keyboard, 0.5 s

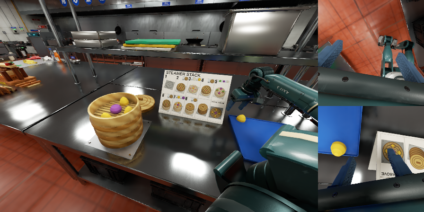R 423 351 501, -2 97 22, -99 0 -10, 65. L -523 76 -11, 0 100 0, 85 0 53, 110. Base. Head -32 34. Camera 1284, 0 56 83, 100 0 0

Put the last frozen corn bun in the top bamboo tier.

R> d90 f42 w34 i2 e12
